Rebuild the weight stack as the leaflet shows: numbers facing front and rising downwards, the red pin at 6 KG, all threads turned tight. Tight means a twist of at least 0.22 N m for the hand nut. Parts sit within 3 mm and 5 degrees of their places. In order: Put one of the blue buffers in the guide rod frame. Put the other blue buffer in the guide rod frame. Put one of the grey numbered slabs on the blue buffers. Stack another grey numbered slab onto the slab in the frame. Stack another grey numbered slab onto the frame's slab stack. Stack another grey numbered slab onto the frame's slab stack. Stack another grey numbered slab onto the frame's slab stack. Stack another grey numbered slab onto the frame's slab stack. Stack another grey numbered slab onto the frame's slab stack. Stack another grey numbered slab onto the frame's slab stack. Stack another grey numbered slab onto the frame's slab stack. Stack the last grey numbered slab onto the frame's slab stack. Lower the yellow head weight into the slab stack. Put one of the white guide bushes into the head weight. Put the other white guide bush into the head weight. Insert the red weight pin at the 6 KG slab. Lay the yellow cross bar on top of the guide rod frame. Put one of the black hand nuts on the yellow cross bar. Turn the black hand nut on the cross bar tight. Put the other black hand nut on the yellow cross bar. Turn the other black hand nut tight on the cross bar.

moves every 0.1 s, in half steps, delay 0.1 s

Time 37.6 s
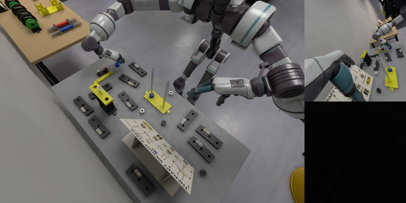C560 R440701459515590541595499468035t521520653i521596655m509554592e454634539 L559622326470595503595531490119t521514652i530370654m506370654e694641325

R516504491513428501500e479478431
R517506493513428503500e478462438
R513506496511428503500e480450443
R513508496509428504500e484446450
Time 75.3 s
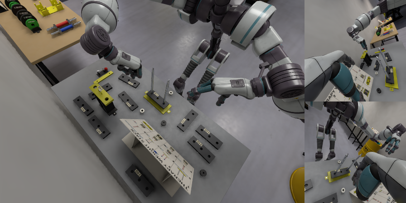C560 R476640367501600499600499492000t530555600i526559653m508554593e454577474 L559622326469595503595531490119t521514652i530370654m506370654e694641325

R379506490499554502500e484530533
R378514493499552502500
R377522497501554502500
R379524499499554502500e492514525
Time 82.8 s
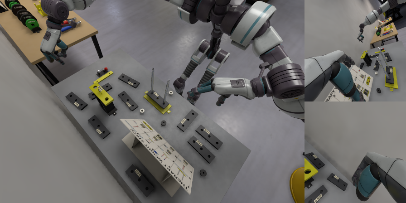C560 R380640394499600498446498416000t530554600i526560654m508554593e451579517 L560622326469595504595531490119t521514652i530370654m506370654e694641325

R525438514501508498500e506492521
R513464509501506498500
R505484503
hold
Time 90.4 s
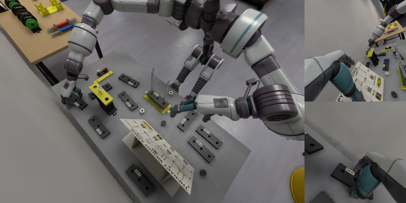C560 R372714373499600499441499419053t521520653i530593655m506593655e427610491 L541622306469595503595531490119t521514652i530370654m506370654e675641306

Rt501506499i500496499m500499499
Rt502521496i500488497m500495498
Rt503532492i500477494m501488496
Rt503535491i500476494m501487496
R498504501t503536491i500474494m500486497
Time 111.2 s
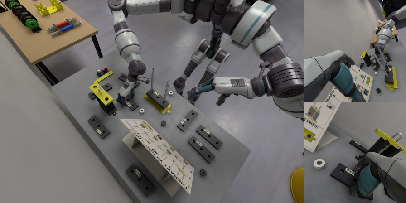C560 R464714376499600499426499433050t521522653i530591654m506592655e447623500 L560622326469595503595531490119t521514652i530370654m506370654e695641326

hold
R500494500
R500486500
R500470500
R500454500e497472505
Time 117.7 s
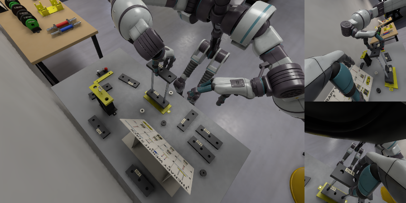C560 R517634376501600500570499572050t521521653i531591654m506592655e460580456 L560622326469595503595531490119t521514652i530370654m506370654e695640326

hold
R500504500499502498500
R500514500499502496500e495508505
R498522501e496512501
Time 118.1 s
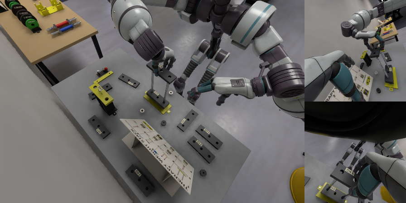C560 R517635376502600500570499571050t521521653i530591654m506591655e460581456 L560622326469595503595531490119t521514652i530370654m506370654e695640326

R498520501e496512501
R501516502e499510496
R502510501e498506501
R502508501e499506498
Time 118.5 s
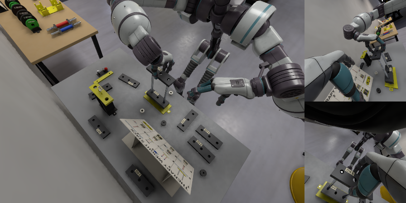C560 R516641376503600500570498571050t521521653i530591654m506591655e459584456 L560622326469595504595531490119t521514652i530370654m506370654e695640326

R501506502e500500500
hold
R500492500
hold
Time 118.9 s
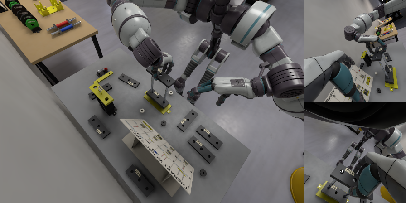C560 R516642376503600500570498571050t521521653i530591654m506591655e459584456 L560622326469595503595531490119t521514652i530370654m506370654e695640326

hold
hold
R500518500
R500544500e495522497
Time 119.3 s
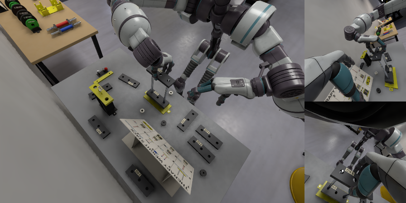C560 R516643376503600500570498571050t521521653i530591654m506591655e459585456 L560622326469595503595531490119t521514652i530370654m506370654e695640326

R500566500e496530495
R500572500e496534495 Le498502501
R501578502500500500500e496542493
R501580502e497544490
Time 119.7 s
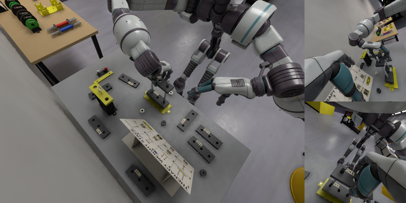C560 R517659376503600500570498571050t521521653i531591654m506591654e458591455 L560622326469595503595531490119t521514652i530370654m506370654e695640326

R500576500e498536494
R500576500e500536492
R501578502e501540489
R501576502501500502500e502538491
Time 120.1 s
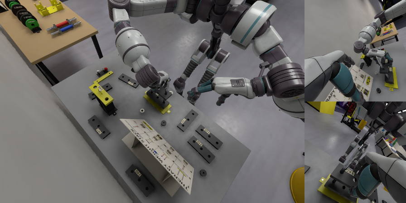C560 R517677376503600501570498571050t521521653i530591654m506591654e457600453 L560622326469595503595531490119t521514652i530370654m506370654e694641326

R500566500e502532493
R500556500e502530493
R500546500e502524493
R501532502e501516498
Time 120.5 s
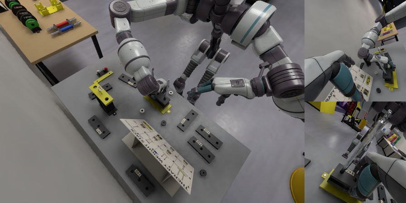C560 R517692376502600501570498571050t521521653i530591654m506591654e458609451 L560622326469595503595531490119t521514652i530370654m506370654e694641326

R501522502e501512498
R500514500e501508498
R500506500e500504500
Re500498500
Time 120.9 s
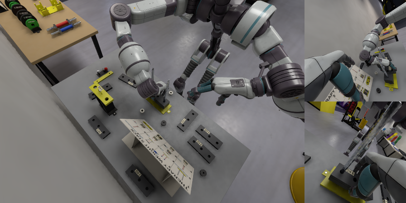C560 R517698376502600501570498571050t521521653i530591654m506591654e458613451 L560622326469595503595531490119t521514652i530370654m506370654e694641326

hold
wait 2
R500504500t501519497i499488498m500493498
Rt500501500i500499500m500499500
R500502500t500499500i500501500m500501500
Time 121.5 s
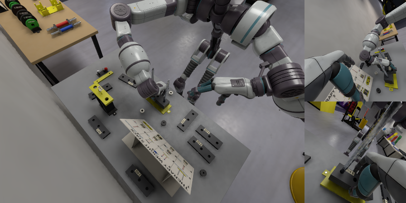C560 R517698376502600501570498571051t521521653i530591655m506592654e458613451 L560622326469595503595531490119t521514652i530370654m506370654e695641326

hold
Rt501500500i500501500m500501500
Ri500501500m500501500
Rt500496500i500505500m500505500
Rt500493500i500509500m500509500
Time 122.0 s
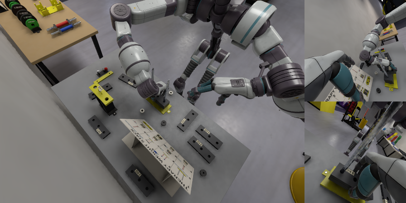C560 R517698376502600501570498571055t521519653i530594655m506594655e458613451 L560622326469595503595531490119t521514652i530370654m506370654e695641326

Rt500494500i500507500m500507500
Rt500498500m500503500
Rt500501500i499500500
hold
R500484500 L503504495t500497501i500503501m500503500
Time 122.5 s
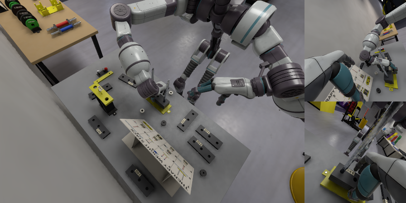C560 R517698376502600501570498571068t521513653i530601655m506601655e458613451 L560622326469595503595531490119t521514652i530370654m506370654e695641326

R500456500t500501500e497474505 L509512487t500494501i500507501m500507500
R500424500e497456505 L517528479t500491501i500510501m500510500
R502398499e498444507 L524550468500498500500t500490500i500510500m500511500
R502382501e497440513 L528572459501488496500t500489500i500509500m500511500
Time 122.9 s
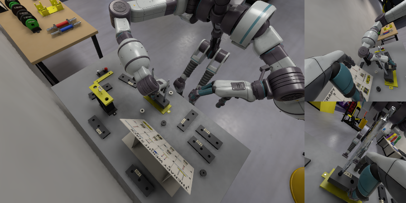C560 R516690376502600500570498571067t521514653i530601655m506601655e458608452 L561625323470595503595531490109t522507653i530378655m506377654e698641328

R502376499e501440510 L531588454499472490500t500489500i500509500m500511500
R500388500e503442510 L532596452500458485500t500489500i500510500m500511500
R500410500e504458505 L532600452500452484500t500494500i500510500m500505500
R498436501502504499500e503470503 L530600452501450481500t500495500i500504500m500505500
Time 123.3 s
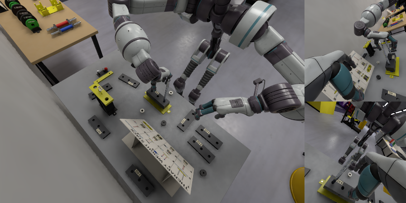C560 R517664376502600500570499571067t521514653i530601655m506601655e458595454 L568643313475597499597525508082t522494653i530391655m506391654e711635335

R496460499503512497500e497482513 L528602453503448482500t500501500i500499500m500501500
R481462499503528497500e491486527 L529602448504448484500t500491500i500504500m500504500
R463446500503544495500e483482550 L529600448504452484500t500499500i500501500m500501500
R444428507504558493500e477476575 L528602453504456486500t500497500i500501500m500502500
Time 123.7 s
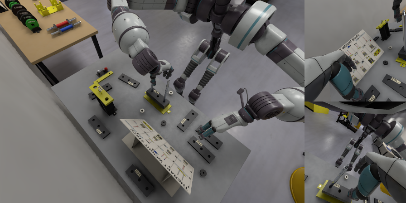C560 R515653376503600501577497564067t521514653i529601655m506601655e457590458 L575665303489599496589512544074t522489653i530395655m506395654e716631337

R426414517504566491500e475474594 L529602455505462488500t500501500i500500499
R416410526501570489500e474476615 L529598456504472491500
R414416533501570489500e478480622 L526592459
R416428540501570489500e484486627 L520580469i500500501
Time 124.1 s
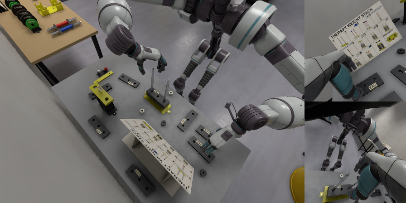C560 R501635379509600501597491521067t521514653i529601655m506601655e452584477 L582686292497600499575502566070t522487653i530397654m506397654e715639339

R419432546499572490500e489492640 L514558477
R422444555497572490500e496500649 L509536489
R427456564495570491500e505504652
R433468571493570491500e515510658 L500500500
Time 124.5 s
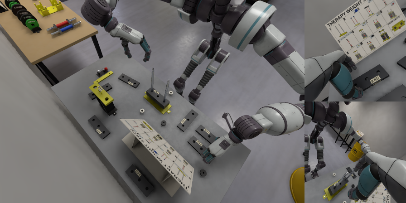C560 R483621388515599495594484469067t521514653i529601655m506601655e450582506 L585700287498600499574502567070t522487653i530397655m506397655e716642340

R440482575493570491500e525522661
R449494579492570492500
R458506580492570494500
R467516576491568496500
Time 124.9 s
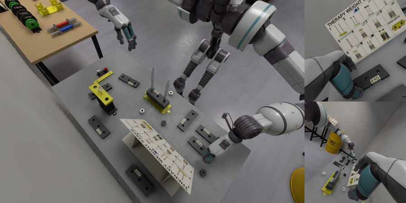C560 R470616403516597482564477427067t521514653i529601655m506601655e454586540 L585700287498600499574502567070t522487653i530397655m506397655e716642340

R477522567491564496500
R489526549491554498500
R495522528494540500500
R499514511498524501500
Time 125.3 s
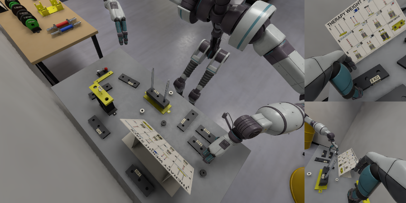C560 R464620417508595471523470407067t521514653i529601655m506601655e465598566 L585700287498600499574502567070t522487653i530397655m506397655e716642340

hold
R499502498501502502500
R500502500
hold
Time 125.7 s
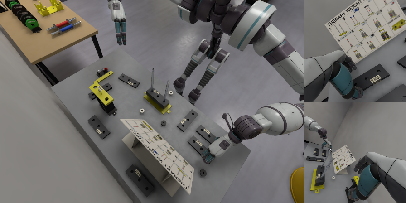C560 R464622418504595470512469406067t521514653i529601655m506601655e467600570 L585700287498600499574502567070t522487653i530397655m506397655e716642340

hold
L485510513
L472524525
L472540527
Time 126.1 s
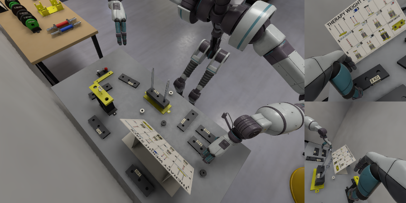C560 R464622419504595470513469406067t521514653i529601655m506601655e467600570 L584700288498600499574502567070t522487653i530397655m506397654e715644340

L482546518
L492542508
L499534502
L500526500
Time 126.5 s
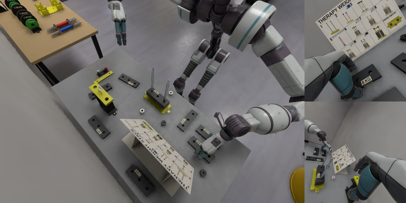C560 R464622418504595470513469406067t521514653i529601655m506601655e467600570 L580709292499600499574502567070t522487653i530397655m506397655e712653342

L500522500
hold
L501508502
Lt499500500
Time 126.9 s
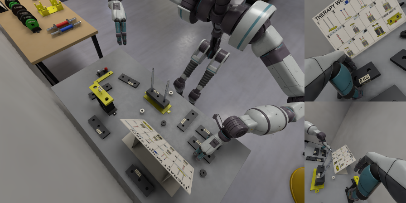C560 R464622419504595470513469406067t521514653i529601655m506601655e467600570 L580713292499600499574502567070t522487653i530397655m506397655e711655342

Li500500499
hold
L500506500
L500504500t500498500i500502500m500502500
L500502500t500495500i500506500m500505500
Lt500491500i500509500m500508500
Lt500488500i500510500m500510500
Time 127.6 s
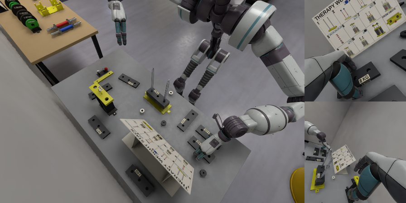C560 R464622419504595470513469406067t521514653i529601655m506601655e467600570 L580713292499600499574501567067t521486653i530400654m506399654e711655342

Lt500489500i500510500m500511500
Lt500502500i500511500m500511500
Lt500495499i500503499m500501499
Lt501480497i500510498m500504498
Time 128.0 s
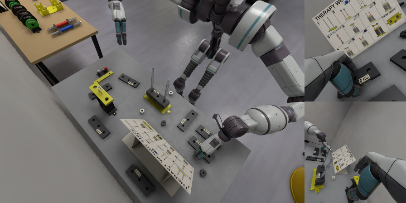C560 R464622419504595470513469406067t521514653i529601655m506601655e467600570 L580713292499600499574502567052t521481654i530409655m506409655e711655342

Lt503464492i500516496m500507497
Lt503462491i500520495m500510497
Lt503461490i500523494m500513496
L500500500
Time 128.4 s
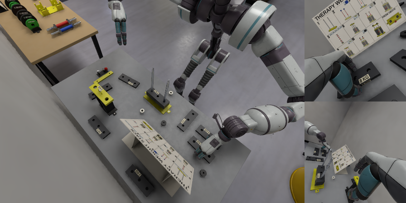C560 R464622419504595470513469406067t521514653i529601655m506601655e467600570 L580713292499600499574502567050t521479653i530409654m506409654e711655342

L500498500
hold
L498496501
L498492501
L498486499
L499470498
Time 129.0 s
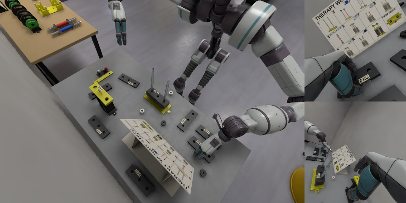C560 R464622418504595470513469406067t521514653i529601655m506601655e467600570 L580713292499600499574502568049t521479653i530409654m506409654e711655342

L500454500
L501450502
L501450502
L500466500
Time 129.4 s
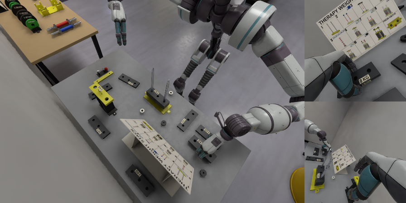C560 R464622418504595470513469406067t521514653i529601655m506601655e467600570 L580706292498600499574502567049t521479653i530410654m506409654e712652341

hold
hold
hold
L491472507
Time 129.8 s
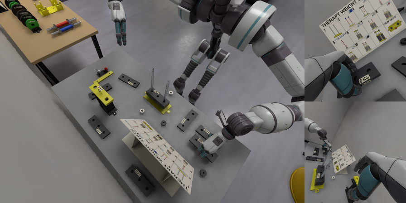C560 R464622418504595470513470406067t521514653i529601655m506601655e467600570 L580703292498600499574502567049t521479653i530410654m506409654e712650341

L479450512
L460426522
L446412530
L436402539
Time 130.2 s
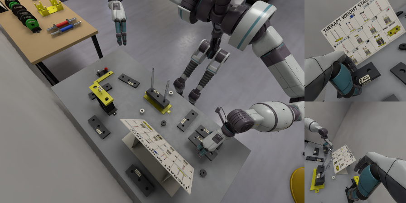C560 R464622418504595470513470406067t521514653i529601655m506601655e467600570 L576695294498600499574502567049t521479653i530410654m506409654e708652339

L432398546t505462490
L431398551
L432400552
L433404558
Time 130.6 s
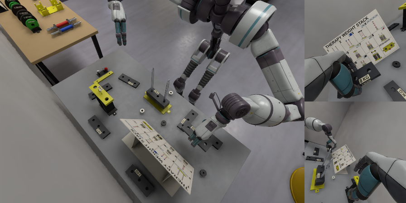C560 R464622418504595470513470406067t521514653i529601655m506601655e467600570 L562675303498600499574502568049t522479653i530409654m506409654e691659331

L432406563
L433410566499498498500
L435412570
L434416575502498499500
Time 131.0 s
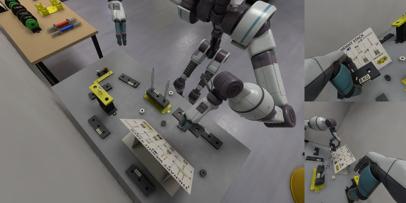C560 R464622418504595470513470406067t521514653i529601655m506601655e467600570 L548656316499600499573502568049t522479653i530409654m506409654e666661323

L435418579
L438422584500498500500
L439428588e374458488
L442436595502498499500e399422481
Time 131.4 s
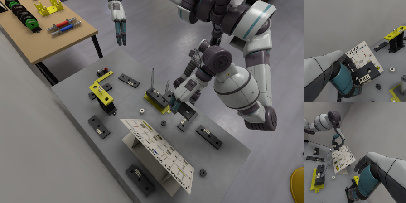C560 R464622418504595470513470406067t521514653i529601655m506601655e467600570 L534640333499600499572502569049t522479653i530409654m506409654e638657319

L445442599502498499500e420390475
L448450604500498500500e426382479
L454464609502498499500e424390490
L461486604502498499500e430412501
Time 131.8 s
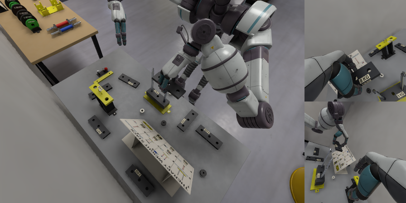C560 R464622418504595470513470406067t521514653i529601655m506601655e467600570 L521629354499600499571501570049t522479653i530409654m506409654e618637315

L468506594502496499500e441438504
L481522566e466458503
R502498499 L493526535t502462490i499524494m501512497e495472497
L501516512e507486496
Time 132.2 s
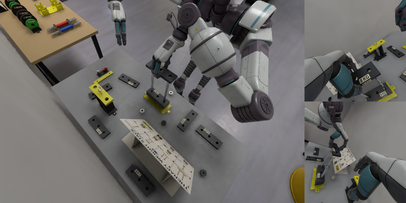C560 R463622419504595470513470406067t521514653i529601655m506601655e467600570 L514630374500600499569501572049t523479653i530409654m506409654e605622316

L502500501502500501500e507494496
Le505498496
hold
hold
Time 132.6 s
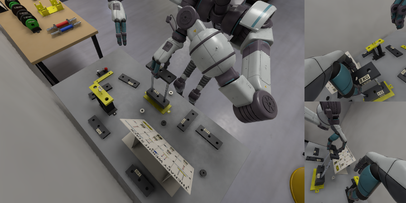C560 R464622418504595470513470406067t521514653i529601655m506601655e467600570 L514633375499600500569500572049t521479653i530409654m506409655e606620315

hold
hold
hold
hold
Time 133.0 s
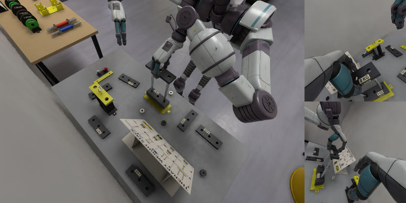C560 R464622418504595470513469406067t521514653i529601655m506601655e467600570 L514633375499600500569500572049t521479653i530409654m506409655e606620315

hold
L501492502
hold
hold
hold
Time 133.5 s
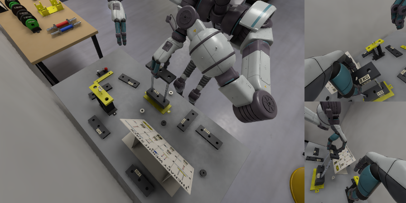C560 R464622418504595470513469406067t521514653i529601655m506601655e467600570 L514633375499600500569500572049t521479653i530409654m506409655e606620315

L505502503501500502500e511494495
L507510504499502502500e517490493
L505516505e518490491
L503520503e515488494
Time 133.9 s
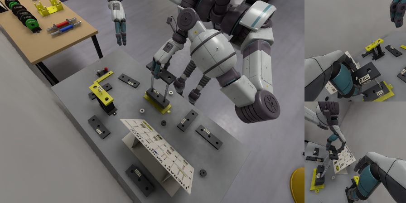C560 R464622418504595470513469406067t521514653i529601655m506601655e467600570 L515635375498600500570501571049t521479653i530409654m506409655e608620315

L500516500e513486494
L500510500e511484495
L501508502e509482495
L502506501e511484495
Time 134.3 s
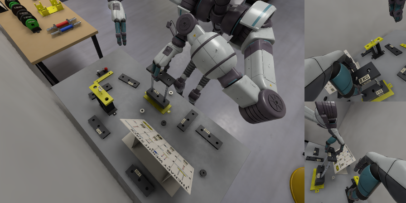C560 R464622418504595470513469406067t521514653i529601655m506601655e467600570 L515640376499600500570501571049t521479653i530409654m506409655e610617314

Le509486495
hold
hold
L501494502
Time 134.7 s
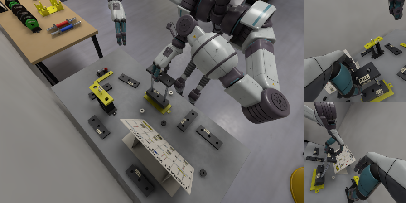C560 R464622418504595470513469406067t521514653i529601655m506601655e467600570 L515641376498600500570501571049t521479653i530409655m506408655e612615313

hold
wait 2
L501520502e513484494
L500550500e521490492
L502570499e517518495
